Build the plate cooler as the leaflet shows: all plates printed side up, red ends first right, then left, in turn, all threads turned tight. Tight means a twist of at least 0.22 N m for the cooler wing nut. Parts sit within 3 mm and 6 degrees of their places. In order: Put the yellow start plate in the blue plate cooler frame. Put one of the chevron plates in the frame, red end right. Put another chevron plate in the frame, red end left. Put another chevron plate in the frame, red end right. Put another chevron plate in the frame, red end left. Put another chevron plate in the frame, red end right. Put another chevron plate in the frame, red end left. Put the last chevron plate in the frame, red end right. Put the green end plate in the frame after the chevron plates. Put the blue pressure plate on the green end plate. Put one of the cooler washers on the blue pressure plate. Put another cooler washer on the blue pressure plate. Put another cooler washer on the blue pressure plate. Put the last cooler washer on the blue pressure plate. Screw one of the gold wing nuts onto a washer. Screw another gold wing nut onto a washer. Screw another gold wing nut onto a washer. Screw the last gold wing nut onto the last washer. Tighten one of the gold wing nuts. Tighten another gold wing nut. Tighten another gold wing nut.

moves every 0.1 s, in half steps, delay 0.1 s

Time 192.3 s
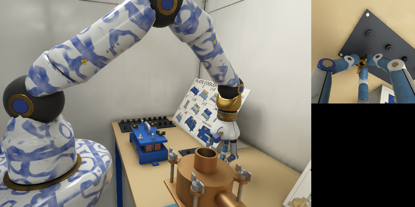C514 R556577386500600500457500590013t500484646i511506645m487508646e501468352

R393460532501444502500t500504498i496498498m504496497
R381464536499438502500t500505498m506496497
R375462536499434502500
R373462536501434502500
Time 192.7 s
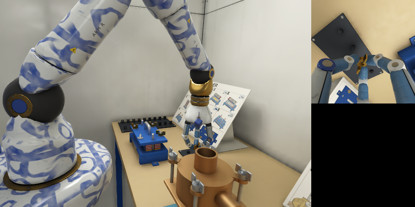C514 R533568392500600500424500565014t500484646i511507646m487508646e488454351

R373464536501434502500m506495497
R376464537499434502500
R377466537499434502500
R383468535499438504500
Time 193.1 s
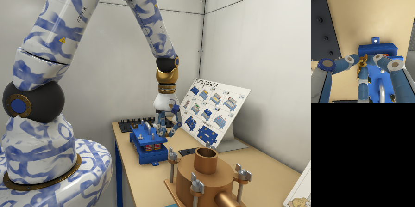C514 R507561400501600500403501523013t500484646i511507646m487508646e472444351

R398480531499446504500
R423498523501460502500
R452512514501474502500
R477516507
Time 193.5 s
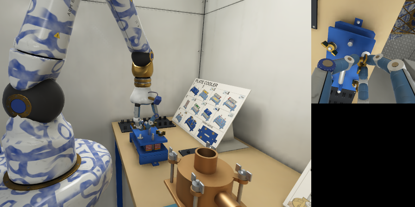C514 R488558405501600500401501488013t500484646i511507646m487508646e460440352

R492514502501496504500
hold
hold
hold
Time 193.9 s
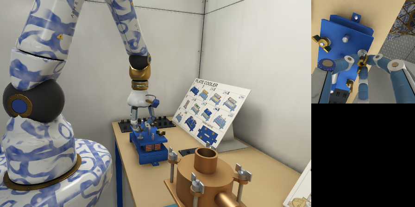C514 R486560406499600500401499485013t500484646i511507646m487508646e462440353

R502502499
hold
R501504498
R501506498499500498500
R499508498
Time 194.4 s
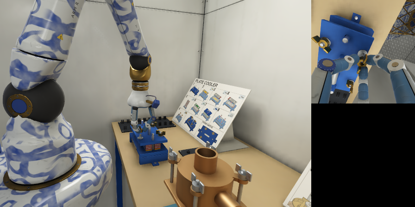C514 R486561406499600500401499485013t500484646i511507646m487508646e463440353

R500510500
R500514500
R500518500
R500514500
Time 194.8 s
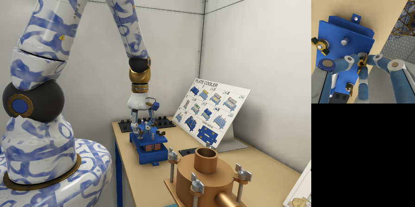C514 R486563406500600500401500485013t500484646i511507646m487508646e465441354

R500510500
R499504498502500499500
hold
R500500500
